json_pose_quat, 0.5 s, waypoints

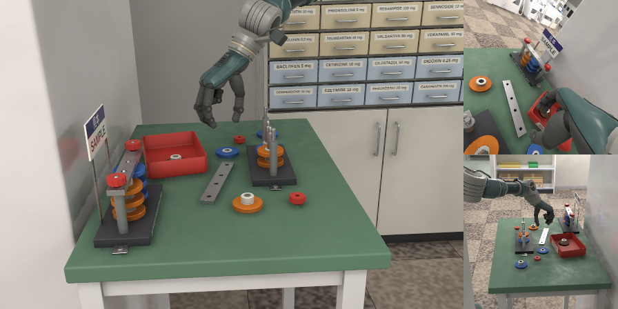R 587 -1 117, -2 0 -100, 83 55 -2, 40, tips 15 19 124, 24 74 125, 6 74 125, -10 41 66, -22 39 59. Camera 451 920 406, 12 -92 -37, -99 -12 -3
{"arm": {"position": [0.587, -0.001, 0.117], "rotation": [0.007, -0.473, -0.881, 0.005], "gripper": 0.040, "thumb": [0.015, 0.019, 0.124], "index": [0.024, 0.074, 0.125], "middle": [0.006, 0.074, 0.125], "ring": [-0.010, 0.041, 0.066], "little": [-0.022, 0.039, 0.059]}}

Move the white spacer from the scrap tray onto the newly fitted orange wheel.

{"arm": {"position": [0.693, -0.004, 0.066], "rotation": [0.004, -0.498, -0.867, 0.007], "gripper": 0.037, "thumb": [0.015, 0.021, 0.124], "middle": [0.007, 0.073, 0.125], "little": [-0.022, 0.039, 0.060]}}
